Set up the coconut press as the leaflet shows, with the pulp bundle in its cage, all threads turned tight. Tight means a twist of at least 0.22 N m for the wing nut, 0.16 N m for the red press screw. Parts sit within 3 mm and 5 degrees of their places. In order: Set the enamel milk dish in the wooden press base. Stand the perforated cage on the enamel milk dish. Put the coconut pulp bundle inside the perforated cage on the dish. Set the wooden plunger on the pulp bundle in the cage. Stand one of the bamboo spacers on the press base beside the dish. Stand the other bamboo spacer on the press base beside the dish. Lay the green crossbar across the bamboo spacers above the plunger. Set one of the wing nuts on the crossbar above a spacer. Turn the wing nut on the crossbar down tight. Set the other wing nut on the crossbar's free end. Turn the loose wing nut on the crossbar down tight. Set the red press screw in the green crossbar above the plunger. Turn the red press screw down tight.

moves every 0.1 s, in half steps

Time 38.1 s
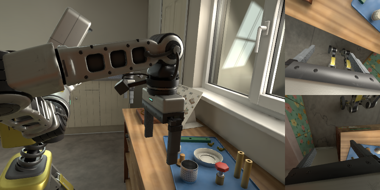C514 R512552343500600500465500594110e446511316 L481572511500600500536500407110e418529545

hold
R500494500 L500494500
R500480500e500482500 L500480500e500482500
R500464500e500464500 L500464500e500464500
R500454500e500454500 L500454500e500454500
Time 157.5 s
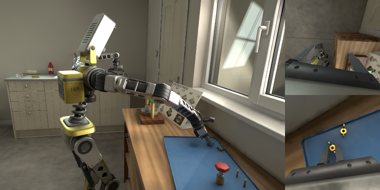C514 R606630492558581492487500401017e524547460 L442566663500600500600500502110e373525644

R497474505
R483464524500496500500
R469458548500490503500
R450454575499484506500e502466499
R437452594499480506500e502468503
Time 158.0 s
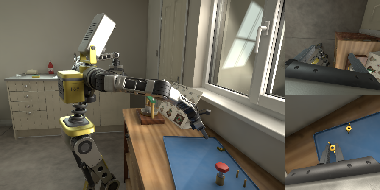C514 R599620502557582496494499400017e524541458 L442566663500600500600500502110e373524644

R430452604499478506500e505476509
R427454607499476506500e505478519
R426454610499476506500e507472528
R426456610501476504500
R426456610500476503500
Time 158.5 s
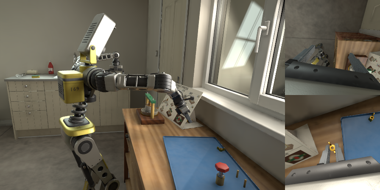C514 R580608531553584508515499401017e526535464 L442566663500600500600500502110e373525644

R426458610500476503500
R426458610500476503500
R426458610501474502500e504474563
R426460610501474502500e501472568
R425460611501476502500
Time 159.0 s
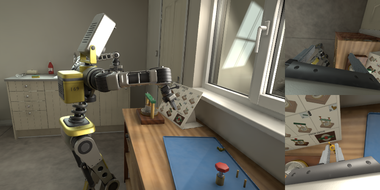C514 R560596560548585519538500407017e527529480 L442566663500600500600500502110e373525644

R425460611503476500500
R426460610503476500500
R426462610503476498500
R425462611503474498500e476480583
R425462611503474498500
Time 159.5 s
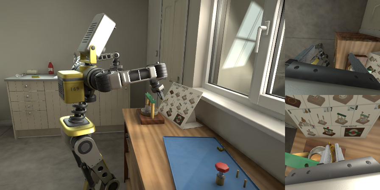C514 R541587587544585530556500417017e523525503 L442566663500600500600500502110e373525644

R425462611503476498500
R423468609505476496500
R427472607503476495500
R437480594503480495500
R449490577505484496500e458500556
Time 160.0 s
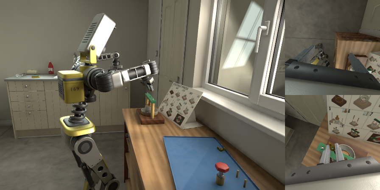C514 R519578619538582542574500433017e512525525 L442566663500600500600500502110e373525644

R467502552505488496500e472504535
R481508528503492498500
R492508512
R498502504
hold
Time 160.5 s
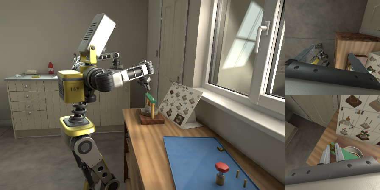C514 R514579627537581546578500437017e508526531 L442566663500600500600500502110e373525644

hold
hold
R500510500
R500518500
R500518500
R500514500
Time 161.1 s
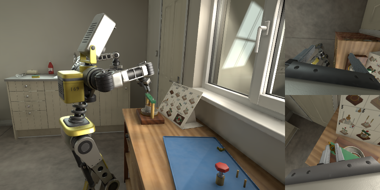C514 R514581627537581546578500437017e508527531 L442566663500600500600500502110e373525644

hold
R498504501
R499500498
hold
R502500499
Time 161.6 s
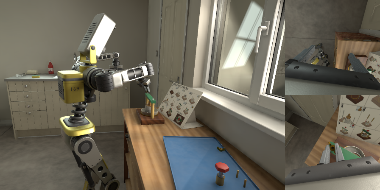C514 R514583626537581546578500437017e508528531 L442566663500600500600500502110e373525644

R504502499
R503502500
R501500504
R500500503
R498502501
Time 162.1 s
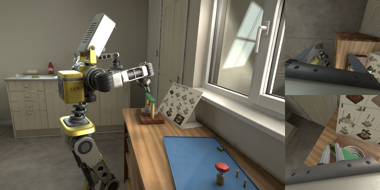C514 R514583626537581546578500437017e508528531 L442566663500600500600500502110e373525644

R498510501500500500500
R500518500
R500514500
R500504500
hold
hold
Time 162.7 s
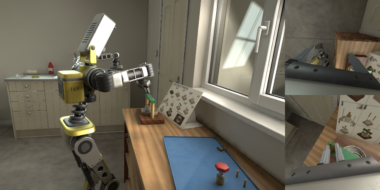C514 R514585626537581546578500437017e508529531 L442566663500600500600500502110e373525644

R500504500500500500523 L500500500500500500460
L500500500500500500460
L500500500500500500460
L500500500500500500480
hold
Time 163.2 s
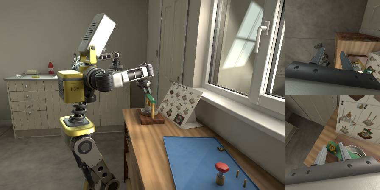C514 R514586626537581546578500437040e508529531 L442566663500600500600500502050e373525644

hold
R500492500 L509500495
R500478500 L526502487
R500464497 L550504476
R501456492500502503500 L573506463
R505456471497512512500 L594506451
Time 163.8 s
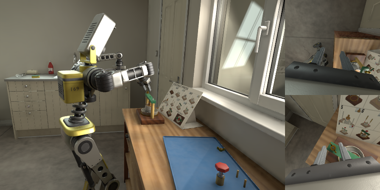C514 R514580626537581546578500437040e508526530 L449567660500600500600500502050e381522645

R510460438496524524500e524466460 L608508443
R511468407492536532500 L615508439
R512474383490546539500 L615506439500502500500e610482481
R513480372487554541500 L615508439e613486472
R515484368484556541500 L615512439e611494463
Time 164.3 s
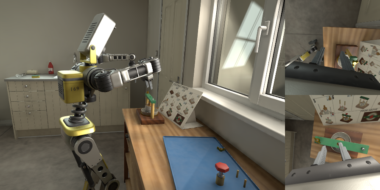C514 R517570600524593529548515414040e518519514 L482569642499600500600501501050e410518641

R513486369481558538500 L614516440e609504454
R512486373479558532500 L610518443e607510445
R510488384478552527500 L598522450e596516444
R507490403482544522500 L580528459e579520448
R506492427484532515500 L557528472
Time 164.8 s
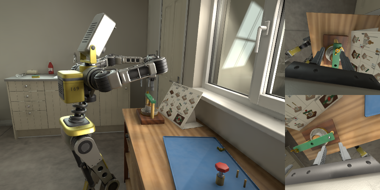C514 R520567569505600506499507400040e524517494 L509574628499600500600501501050e437521627

R504496451487522510500 L532526485
R503498472492514506500 L515520496500502497500
L504510499
hold
R500500500
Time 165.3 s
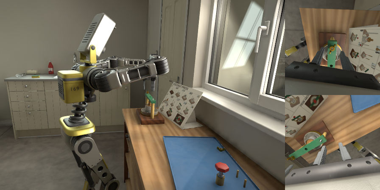C514 R521566562500600500487500401040e524517490 L514579626500600500600500500050e441524624

hold
hold
L498518501
L498534501501498502500
L498540501
L500532500
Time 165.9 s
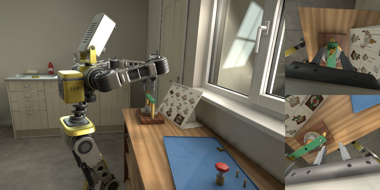C514 R521566562500600500487500401040e524517490 L514583626500600501600500501050e442526624

L500520500
hold
hold
hold
L489496493
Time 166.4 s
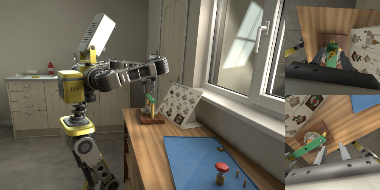C514 R521566562500600500487500401040e524517490 L513587626500600501600500501050e442528625

L479494483
L471496467499502498500e475482520
L464498457498504501500
L452500482498504501500
L449500520500504500500
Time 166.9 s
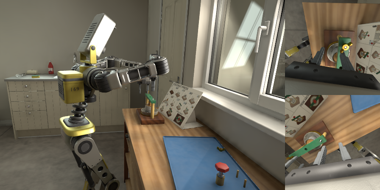C514 R521566562500600500487500401040e524518490 L504586620500600500600500498051e434524630

L464500554500504500500
L489500570498504501500
L524502563498504501500
L548502541500504500500
L556502499503504500500
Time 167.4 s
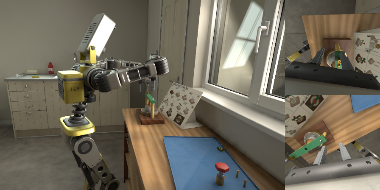C514 R521566562500600500487500401040e524518490 L507586633500600499600500494050e434527631

L548500464503504500500e547500460
L521500437502506499500e521490481
L491500431e489486506
L460500450499504498500e466486527
L444500484500506500500e452486536
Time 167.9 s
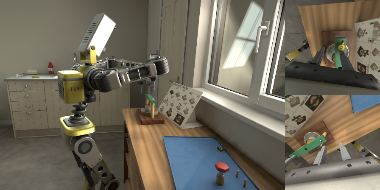C514 R521566562500600500487500401040e524517490 L506586620500600501599500490051e436525629

L449500525
L465500556498504501500
L499502570498504501500
L528502564500504500500
L551500531500504500500
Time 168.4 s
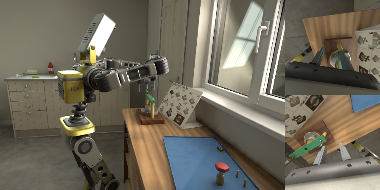C514 R521566562500600500487500401040e524518490 L504586634500600500599500486050e431527633

L557500495500504500500
L542500456500506500500
L517502435502506499500e516490485
L482502435
L456500451500504500500
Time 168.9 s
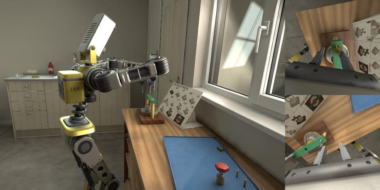C514 R521566562500600500487500401040e524518490 L509587622500600501598500481051e438526628

L444498494500504500500
L450500530498506501500
L473500560498506501500
L505502570
L536502558500502500500
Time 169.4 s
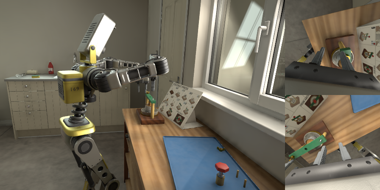C514 R521566562500600500487500401040e524518490 L502587632500600500597500477050e430527634

L555502528500504500500
L554500485503506500500e555502456
L539500453502504499500e538492467
L507500435502504499500
L476500437500504500500
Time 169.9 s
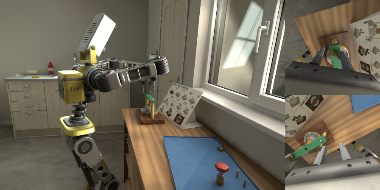C514 R521566562500600500487500401040e524517490 L511587626500600501596500473050e439527627

L452500462500506500500
L442500498500506500500
L455500536498504501500
L479500563498504501500
L514500568500504500500
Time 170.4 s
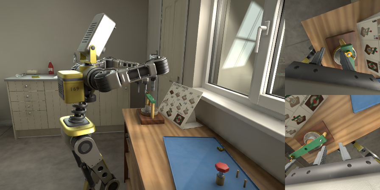C514 R521566562500600500487500401040e524518490 L501587628500600500595500469051e429526634

L542502556500504500500
L556502516500504500500
L555502479500504500500
L527500448500506500500e527494476
L500500436
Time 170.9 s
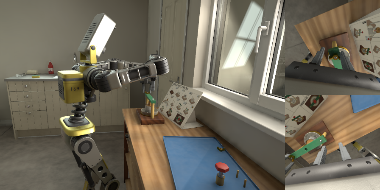C514 R521566562500600500487500401040e524518490 L511587628499600500593501464050e440529626

L500502459502502499500
L515504490
L518504506
hold
hold
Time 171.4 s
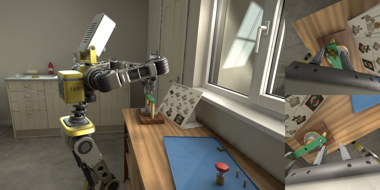C514 R521566562500600500487500401040e524518490 L514588626500600500593500464050e442529625

hold
L500500500500500500460
L500500500500500500460
L500500500500500500460
L498500501500500500482
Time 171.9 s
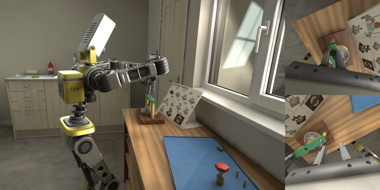C514 R521566562500600500487500401040e524518490 L514588625500600500593500464018e441529625

L500500503500504500500
L500500503500530500500
L501500502500558500500
L501500502500582500500
L500500503500596500500e500500500
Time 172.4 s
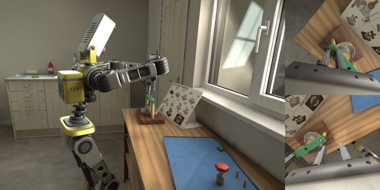C514 R521566562500600500487500401040e524518490 L514588625500600500566500425018e441530625

L500500503500586500500
L500500503500566500500
L500500503500538500500
hold
hold
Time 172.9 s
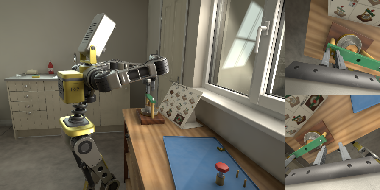C514 R521566562500600500487500401040e524518490 L514588625500600500531500405018e441530625

L500500503500518500500
L500500503500536500500
L500500503500540500500
L500500503500536500500
L500500503500522500500
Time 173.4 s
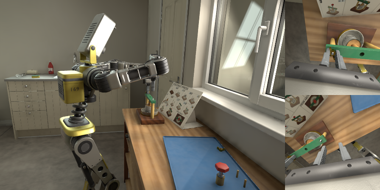C514 R521566562500600500487500401040e524518490 L514588625500600500504500400018e441531625

hold
hold
L500500503500512500500
L500500503500520500500e502492499
L500500503500522500500
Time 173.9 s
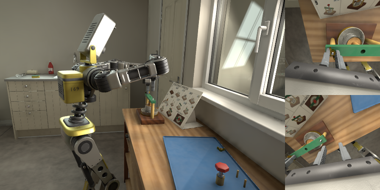C514 R521566562500600500487500401040e524518490 L514588625500600500494500400018e441530625

L500500503500520500500
hold
L500500503500506500500
hold
hold
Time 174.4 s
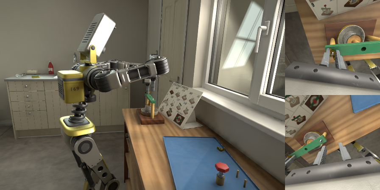C514 R521566562500600500487500401040e524517490 L514588625500600500486500401018e441530625

L500500503500508500500
L500500503500514500500
L500500503500516500500
L500500503500516500500
hold
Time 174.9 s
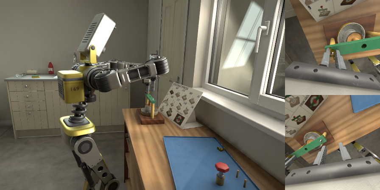C514 R521566562500600500487500401040e524517490 L514588625500600500475500403018e442530625

hold
L500500503500510500500
L500500503500516500500
L500500503502516499500
L500500503502514499500
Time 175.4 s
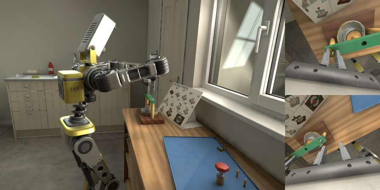C514 R521566562500600500487500401040e524517490 L514588625500600500467500406018e441531625

L500500503500510500500
hold
hold
L500500503501502502519
hold
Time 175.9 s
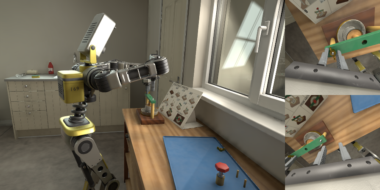C514 R521566562500600500487500401040e524517490 L513588626499600500464500407037e442531625

L500500500500502500500
hold
R502500499 L500496500
R514508489499500498500 L500482500
R532518472498500494500 L500464500
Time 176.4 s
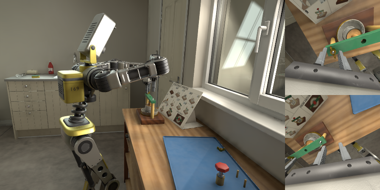C514 R523567560501600500487500401040e524518489 L513585626500600500463500407037e442530625

R554532452497502490500 L502446499
R573542437497502487500e505514439 L500434497
R587550423498502484500 L502440499
R595552417498502481500 L500458500
R596554416496502482500 L500480500
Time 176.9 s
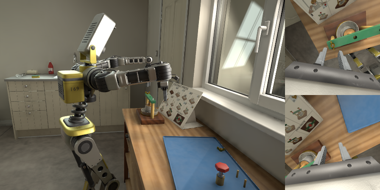C514 R544580541515599497485499401040e526523473 L514572626500600500463500407037e442524623

R596554416496500482500
R596554416497502480500e491524441
R596554416497502480500e490522449
R598552417498502481500e490524455
R598554417498502481500e490524462
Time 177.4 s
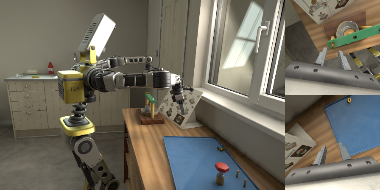C514 R568593521530595494484499401040e524531458 L514571626500600500463500407037e442524623

R596554416497502480500
R596552416497502480500
R596554416498502481500
R598554417498502481500
R596552418498502481500
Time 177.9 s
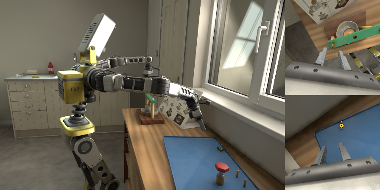C514 R594607498546589491482499402040e522538452 L514571626500600500463500407037e442524623

R593548421498502481500e506524513
R582542432498500484500e506520521
R566536448499500486500
R548526464500502490500
R531514478501502494500
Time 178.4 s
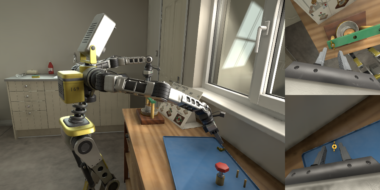C514 R615618480557582488481499402040e523545457 L514571626499600500463500407037e442524623

R514506492
R504502499500500497500
hold
hold
hold
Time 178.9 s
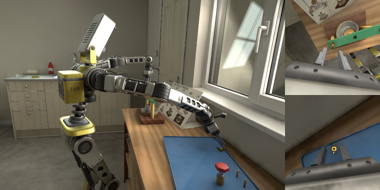C514 R616619479558581489481500402040e524546458 L514571626499600500463500407037e442524623

R501512502
R501524502
R500540503
R501546502
R500540500
